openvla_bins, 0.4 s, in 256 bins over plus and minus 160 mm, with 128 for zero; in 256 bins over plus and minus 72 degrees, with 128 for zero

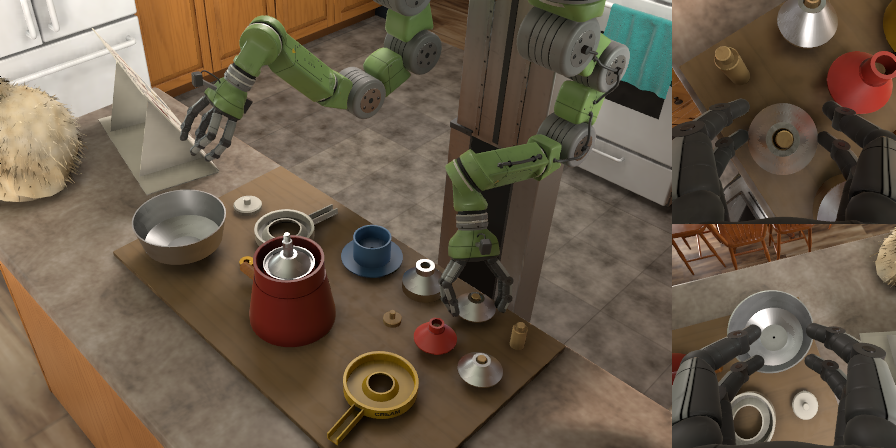R -283 -162 1501, -56 79 25, -47 -55 69, 45, tips 18 -30 147, 18 31 147, -18 31 146, -18 -30 147. L 270 156 1406, 7 99 8, -99 8 -7, 73, tips 18 46 147, 18 -43 147, -18 -47 147, -18 45 147. Base. Camera 1057, -1 -78 -63

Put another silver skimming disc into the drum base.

128 128 128 128 128 128 90 128 128 128 128 128 128 128 128 128 128 128 128 124 104 109 128 130 130 150 128 126 128 128 125 128 128 126 128 128 132 128 128 128 128
